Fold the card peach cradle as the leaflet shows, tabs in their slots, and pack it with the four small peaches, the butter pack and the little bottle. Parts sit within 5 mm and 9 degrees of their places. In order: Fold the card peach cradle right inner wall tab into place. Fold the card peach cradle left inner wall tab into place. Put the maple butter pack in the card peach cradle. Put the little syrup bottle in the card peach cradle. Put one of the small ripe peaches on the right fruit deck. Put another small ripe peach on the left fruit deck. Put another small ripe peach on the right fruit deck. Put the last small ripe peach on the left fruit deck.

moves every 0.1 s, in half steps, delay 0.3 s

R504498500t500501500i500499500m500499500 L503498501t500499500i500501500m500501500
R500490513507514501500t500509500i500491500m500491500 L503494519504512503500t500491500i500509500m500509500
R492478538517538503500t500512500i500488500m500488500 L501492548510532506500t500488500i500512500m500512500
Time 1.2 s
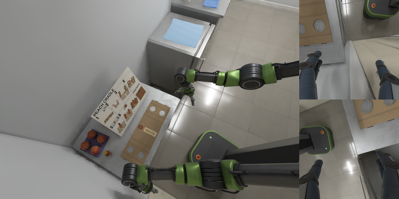C564 R554733360500600500423500564126t500425646i512574647m488574647e620651348 L487733229500600500577500436126t500575645i512426647m488426647e558661242

R489466559524560504500t500511499i500489499m500489499 L506486580514552511500t500489500i500511500m500511500
R489458572526576503500t500510499i500490499m500490499 L513480603518570514500t500489500i500511500m500511500
R494450574526584503500t500511500i500489500m500489500 L524470617517578516500t500489500i500511500m500511500
R499446570522588505500t500512500i500488500m500488500 L536464623514580520500t500489500i500511500m500511500
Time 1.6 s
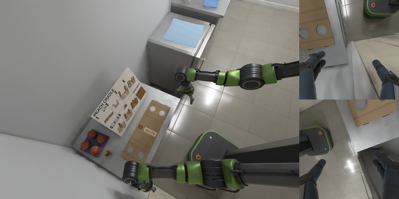C564 R553731363500600505431496572111t500435646i512563647m488563647e621652348 L486733233499600503571503429112t500565646i512436647m488436647e560662243

R503442565518590505500t500512500i500488500m500488500 L547456624511570523500t500489500i500511500m500511500
R508438561512592507500t500512500i500488500m500488500 L559452620510556529500t500489500i500511500m500511500
R512434561506592513500t500512500i500488500m500488500 L566446617509534536500t500489500i500511500m500511500
R518430560502592517500t500512500i500488500m500488500 L573444613511508541500t500489500i500511500m500511500
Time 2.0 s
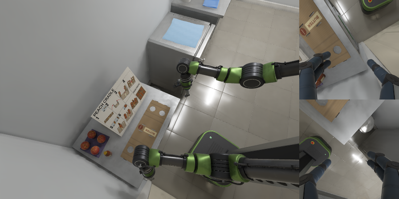C564 R551725374503598517464485592088t500447646i512552647m488552647e624654351 L488729250494599513540514409089t500554646i512448647m488448647e571669249

R521424565498588528500t500512500i500488500m500488500 L576438610519482544500t500489500i500512500m500512500
R522420572495584536500t500512500i500488500m500488500 L577434607529460546500t500488500i500512500m500512500
R522412581496578546500t500512500i500488500m500488500 L574430606537450544500t500488500i500512500m500512500
R522404590501572555500i500492500m500492500 L572428605546448540500t500487500i500513500m500513500
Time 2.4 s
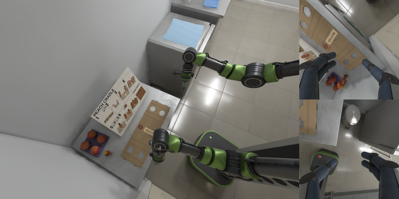C564 R552715384507598520515479597059t500461645i512538647m488538647e630658354 L497721269479596520514523404063t500540646i512461647m488461647e589676251

R522398594503566561500t500508498i500494499m500494499 L569428604551456531500t500495499i500504499m500504499
R524394595506560562500t500503500i500497500m500497500 L566430603554464525500t500485495i500512497m500512497
R525402583508550556500t500507498i500495499m500495499 L566430603555472517500t500496499i500503499m500503499
R524416566510538547500t500515494i500487496m500487496 L568432602557478512500t500489497i500509498m500509498
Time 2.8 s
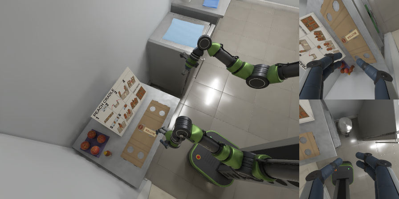C564 R555701397493598517560490580032t500475646i512524647m488524647e641664357 L508710287451583527528544415034t500526646i512475647m488475647e605680249

R518440545509526531500t500502500i500498500m500498500 L572432601558484505500t500504502i500498501m500498501
R512466525t500507498i500493498m500493498 L576434596558488500500t500496499i500504499m500504499
Rt500492504i500505502m500505502 L570440584552492497500t500506502i500497501m500497501
R504494503502502504500 L561452566542494495500i500498501m500498501
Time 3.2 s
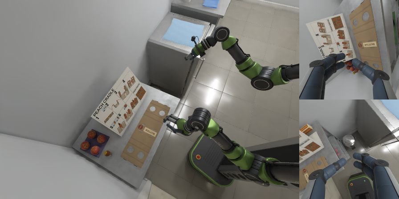C564 R558685411469592526580511558016t500484643i512517645m488517645e651669357 L518698304435566538534570437017t500516644i512483645m488483645e613681246

R502498499i500505502m500505502 L544466543529498495500
L525480523t500502501
L512492510
hold
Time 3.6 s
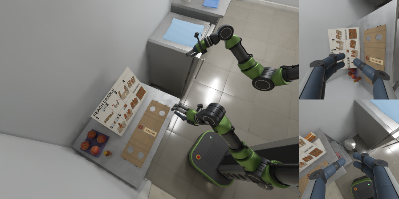C564 R559681414464588530583516554019t500482645i512518646m488518646e653670356 L530688320432552552538585464020t500519645i512482646m488482646e617681242

hold
hold
hold
hold
L503498496
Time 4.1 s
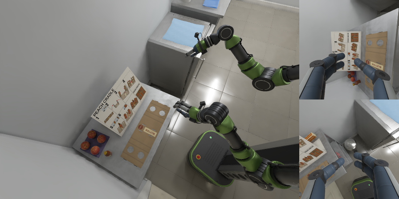C564 R559681414463588530583516554022t500480646i512519647m488519647e654671356 L532686322433550555539586468022t500521646i512481646m488481646e617681242

R503498496
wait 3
R502498499 B500501501
B499508505
B497520511
B494532518
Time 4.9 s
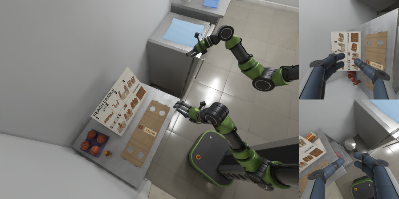C564 R559681414463588530583516554022t500480646i512519647m488519647e654671356 L532686322433550555539586468022t500521646i512481646m488481646e617681242

B492543524
B490551529
B490556532
L503498496 B489556533
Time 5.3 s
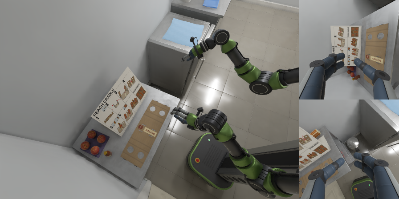C564 R549681402462588528580517557022t500480646i512519647m488519647e647671349 L526686309431550551540586469022t500521646i512481646m488481646e614681233

B490554531
L507498505501500502500 B491548528
B493539523
L505498506 B495528517
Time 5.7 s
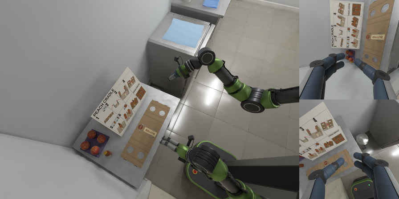C564 R527681370460588525575516564022t500480646i512519647m488519647e629671325 L512686276427550546543586473022t500521646i512481646m488481646e607681207

B497516510
hold
hold
hold
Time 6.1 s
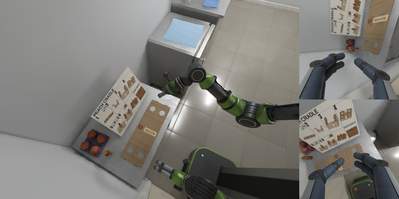C564 R511681343458588522571516569022t500480646i512519647m488519647e617671307 L504686247423550541544587477022t500521646i512481646m488481646e604681187

hold
hold
hold
R501496493
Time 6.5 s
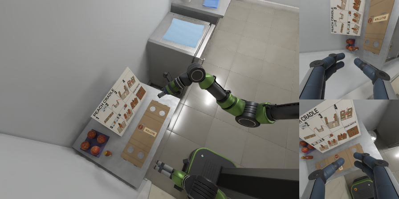C564 R511681344458588522570517569022t500480646i512519647m488519647e616671306 L504686249423550540544587477022t500521646i512481646m488481646e604681186

hold
L504498503
hold
hold
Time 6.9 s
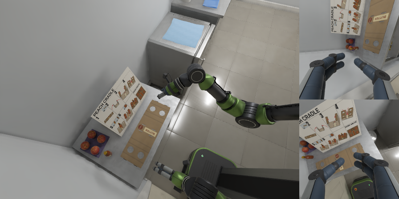C564 R511681343458588522570516569022t500480646i512519647m488519647e616671305 L504686247423550540544587477022t500521646i512481646m488481646e604681186

hold
hold
hold
R502502499 L502502499
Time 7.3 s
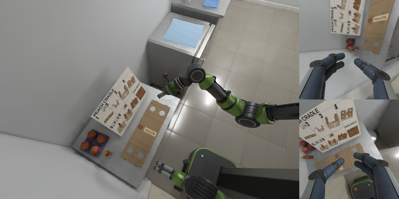C564 R511681344458588522570516569022t500480646i512519647m488519647e616671305 L504686248423550540544587477022t500521646i512481646m488481646e604681186

R502510499e498512501 L502512499e498512501
R502522499e498524501 L502522499e496524502
R502534499e498538501 L502534499e496538502
R502546499e498546501 L502544499e496548502
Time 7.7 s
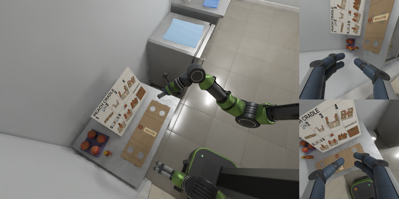C564 R511681343458588522570516569022t500480646i512519647m488519647e616671305 L504686248423550540544587477022t500521646i512481646m488481646e604681186

R502556499e500552500 L502556499e500552500
R502564499e502556499 L502564499e504554498
R502564499e502556499 L502564499e504554498
R504558498e500556500 L504560498e502554499
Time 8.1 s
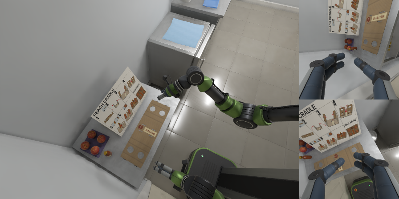C564 R511687343458588522570516569022t500480646i512519647m488519647e616676305 L504692248423550540544587477022t500521646i512481646m488481646e604686186

R504554498e500554500 L502556499e498556501
R502550499e498554501 L502552499e496556502
R502552499e498554501 L502552499e496556502
R502554499e498554501 L502554499e498556501
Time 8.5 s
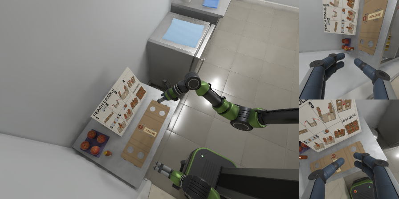C564 R511697343458588522570516569022t500480646i512519647m488519647e616685305 L504703248423550540544587477022t500521646i512481646m488481646e604694185

R502554499e498554501 L502554499e498556501
R502556499e498554501 L502556499e498556501
R502554499e498554501 L502554499e498556501
R502552499e498554501 L502552499e496556502
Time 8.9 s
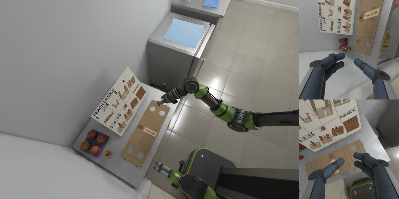C564 R511706343458588522570516569022t500480646i512519647m488519647e616694305 L504711248423550540544587477022t500521646i512481646m488481646e604703185

R502552499e498554501 L502554499e498556501
R502550499e498554501 L502552499e496556502
R502552499e498554501 L502554499e498556501
R502554499e498554501 L502554499e498556501
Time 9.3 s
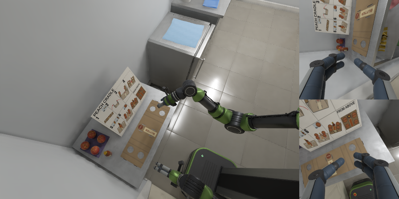C564 R511715343458588522570516569022t500480646i512519647m488519647e616703305 L504720248423550540544587477022t500521646i512481646m488481646e604712185

R502554499e498554501 L502554499e498556501
R502554499e498554501 L502554499e498556501
R502554499e498554501 L502554499e498556501
R502554499e498554501 L502554499e498556501
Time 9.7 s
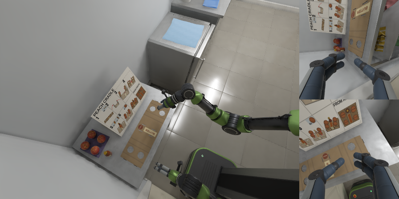C564 R511724343458588522570516569022t500480646i512519647m488519647e616711305 L504729248423550540544587477022t500521646i512481646m488481646e604721185

R502554499e498554501 L502554499e498556501
R502554499e498554501 L502554499e498556501
R502552499e498554501 L502552499e498556501
R502546499e496554502 L502546499e495556503
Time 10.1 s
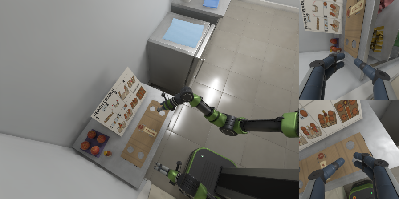C564 R511732343458588522570516569022t500480646i512519647m488519647e616720305 L504737248423550540544587477022t500521646i512481646m488481646e604730185

R502536499e495550503 L502538499e494554505
R502526499e495536503 L502526499e494540505
hold
hold
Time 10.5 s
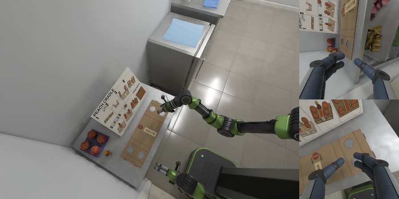C564 R511742343458588522570516569022t500480646i512519647m488519647e616729305 L504747248423550540544587477022t500521646i512481646m488481646e604739185

hold
hold
L486496512517482494500
L468490525533466486500
L454486534547452477500
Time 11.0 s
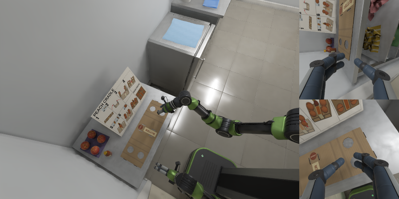C564 R511744343458588522570516569022t500480646i512519647m488519647e616734306 L504749248423550540544587477022t500521646i512481646m488481646e603744186

L450484538553446472500
L453486536555442466500
L456486533554442465500
L460488531552442461500
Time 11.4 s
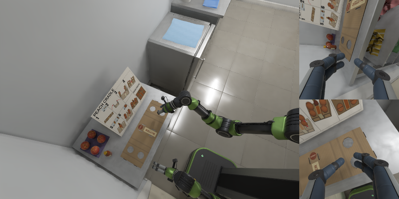C564 R511744343458588522570516569022t500480646i512519647m488519647e616734306 L501748250421549537549587491022t500521646i512481646m488481646e599744189

L463488529549442458500
L465488528548442456500
L464488527547444455500
L462488527546444453500
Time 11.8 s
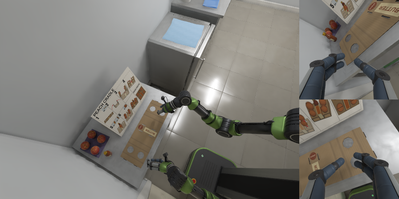C564 R511744343458588522570516569022t500480646i512519647m488519647e616734305 L493746256420554526560573533022t500521646i512481646m488481646e590743194

L460486528545444451500
L457482530545444451500
L453480532545444451500
L452478535547446450500
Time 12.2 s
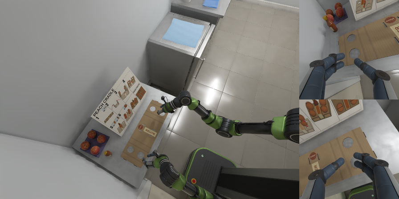C564 R511744343458588522570516569022t500480646i512519647m488519647e616734305 L486745261429569517556540572022t500520646i512481646m488481646e581741200

L453480536545450451500
L462498527536462460500
L476516519524474472500
L489522510514486487500
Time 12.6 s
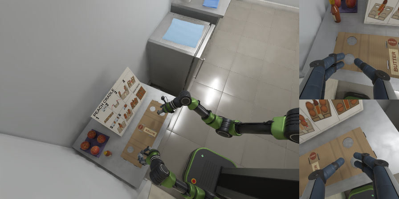C564 R511744343458588522570516569022t500480646i512519647m488519647e616734305 L479742266445582516536506593022t500520646i512481646m488481646e570737205

L495516504
hold
hold
hold
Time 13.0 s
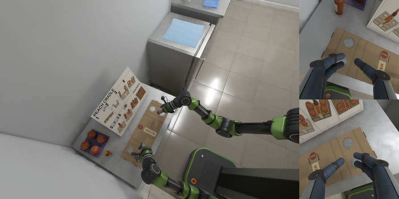C564 R511744343458588522570516569022t500480646i512519647m488519647e616734305 L474744270458588521518485597022t500520646i512481646m488481646e564734206

hold
R500522496 L502522499
R498544492 L501544497
R497562490 L501560497
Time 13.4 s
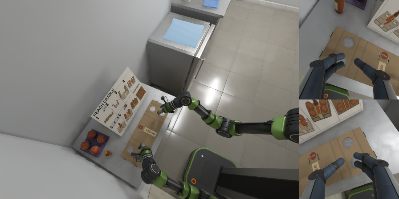C564 R511744343458588522570516569022t500480646i512519647m488519647e616734305 L473745270458588521517484597022t500520646i512481646m488481646e564734206

R496564491 L499562498
R498560492 L499556498
R501548493 L504546498
R512532492 L514532493
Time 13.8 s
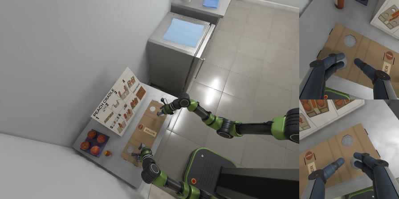C564 R511750343458588522570516569022t500480646i512519647m488519647e617735304 L473750270458588521517484597022t500520646i512481646m488481646e566735205

R522518487 L525518488
R537508480 L537506480
R546502475 L546502475
R553502472 L551500473
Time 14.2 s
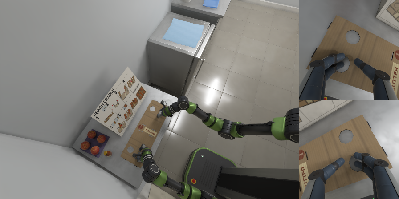C564 R511759341458588522570516569022t500480646i512519647m488519647e620736303 L474759270458588521517484597022t500520646i512481646m488481646e568737204

R555502471m500502501 L555500471m500498501
R557502470 L557500470
R557502470m500503501 L557502470m500497501
R554502474 L553502472
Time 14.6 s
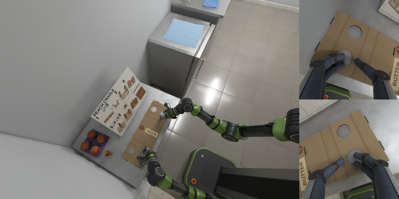C564 R518759338458588522570516569021t500480646i512519647m488517646e626739300 L481759266458588522517484597022t500520646i512481646m488482646e574739201

R548502476m500504501 L546502475
R534502483 L532502484m500496502
Rm500504502 L520502490
R509502496m500505502
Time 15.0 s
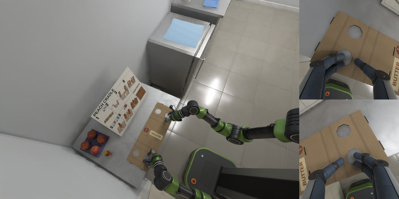C564 R526759333458588522570516569021t500480646i512519647m488517646e633741295 L489759262458588522517484597022t500520646i512481646m488482646e582742197

hold
hold
Lm500497501
hold
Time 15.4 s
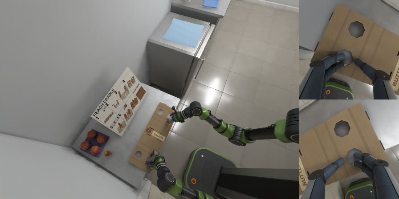C564 R529759332458588522570516569022t500480646i512519647m488519647e637742294 L493759260458588522517484597022t500520646i512481646m488481647e586742195

hold
R500496500 L498494501
R498488501 L496488502
R498470501500498500500 L496470502
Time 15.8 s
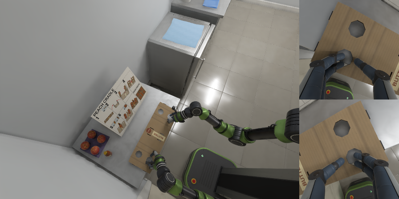C564 R530759332458588522570516569022t500480646i512519647m488519647e637742293 L493759260458588521517484597022t500520646i512481646m488481647e586742195

R502456499497494504500 L499454507500500496500m500498500
R512460497491482518500m500498499 L501444533493500486500m500501499
R522474494481470534500 L503448565485500469500m500502499
R531490491474466551500 L502466599476500456500
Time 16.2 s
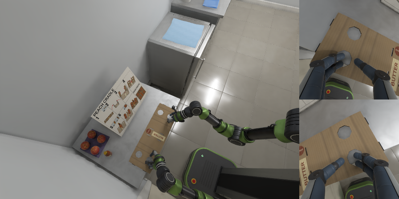C564 R529757332458588521570516570023t500480646i512519647m488522648e636742294 L492757260458588521517484597023t500520646i512481646m488479648e585742195

R536496491471470563500 L502486622472500447500
R539494492469482573500m500499500 L504514621472500447500
R544494494466494577500 L505534605474500452500
R547496492466508577500 L506546571484500468500
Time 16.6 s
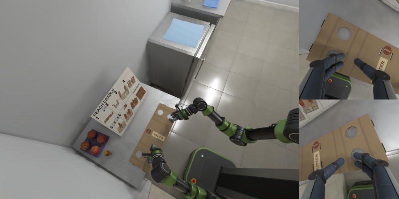C564 R532753330440580505554535577022t500480646i512519647m488520647e640743294 L492751271474596514515490598023t500520646i512481646m488480647e573738204

R549502491466520575500 L505548538491500482500
R549510491468530571500 L504544513
R548520494471540568500 L503536501
R549530500477552562500 L500524500
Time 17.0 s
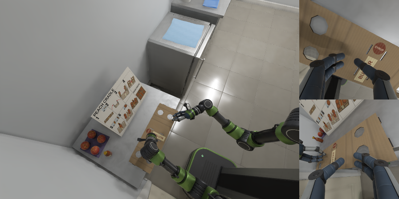C564 R538752329413549490530566569022t500480646i512519647m488519647e651744287 L493756287498600501513500599023t500520646i512481646m488480647e558727219

R551544508484562553500 L501514497
R553562521490570538500 Lm500501500
R551576531494572525500
R532568533497558513500
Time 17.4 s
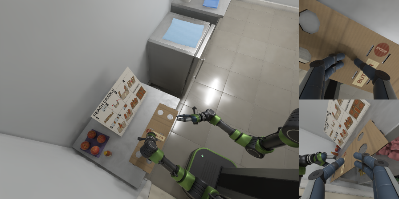C564 R545753328401513506514584552022t500480646i512519647m488519647e662743276 L493760288500600500513500599022t500520645i512481646m488480646e558727220

R511550530497538504500 Lm500502500
R497526521500520500500
R493512512499510498500
hold
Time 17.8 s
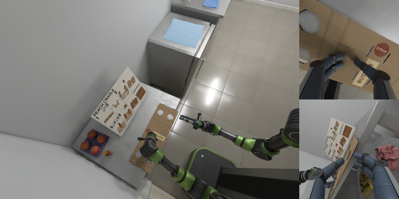C564 R552763333408499540518588543022t500480646i512519647m488519647e669742273 L493760288500600500513500599022t500520645i512481646m488480646e558727220

Li500499501m500503501
R500500500
Lt500501501
hold
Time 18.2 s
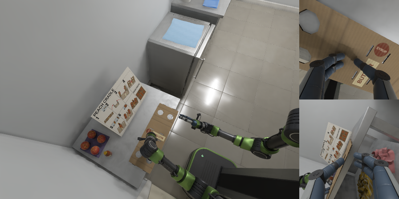C564 R551766336411500546521588542022t500480646i512519647m488519647e668742275 L493760288500600500513500599022t500520645i512481646m488480646e558727220

Lm500503500
hold
hold
R498500501 Li500498500
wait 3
Li500501500
hold
